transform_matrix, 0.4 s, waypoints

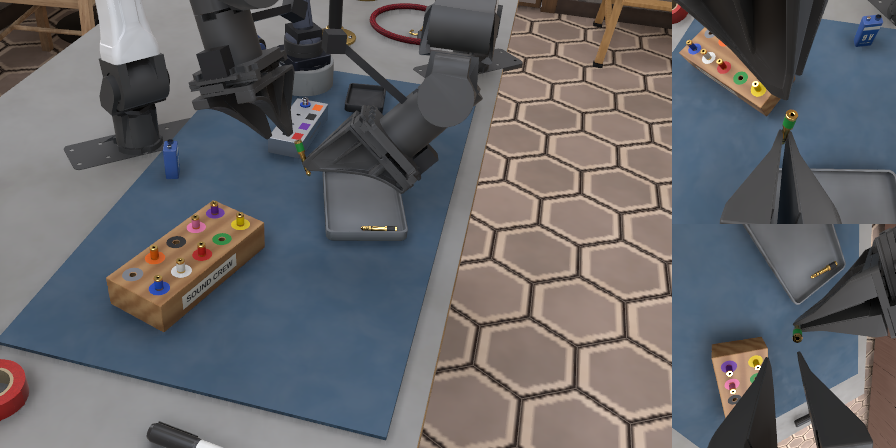R 330 -210 139, 35 12 -93, 70 63 34, 25. L 356 -176 100, -24 -68 -70, -79 55 -26, 5. Camera 1022 -548 583, -68 42 -60, 50 87 4
right matrix: -0.625 0.700 0.346 0.330 0.770 0.627 0.122 -0.210 -0.131 0.342 -0.930 0.139; gripper: 0.025
left matrix: -0.558 -0.793 -0.245 0.356 -0.488 0.552 -0.676 -0.176 0.671 -0.258 -0.695 0.100; gripper: 0.005

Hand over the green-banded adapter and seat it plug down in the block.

right matrix: -0.585 0.707 0.397 0.333 0.801 0.579 0.150 -0.190 -0.124 0.406 -0.905 0.142
left matrix: -0.559 -0.792 -0.245 0.356 -0.487 0.553 -0.676 -0.176 0.670 -0.259 -0.695 0.100; gripper: 0.000
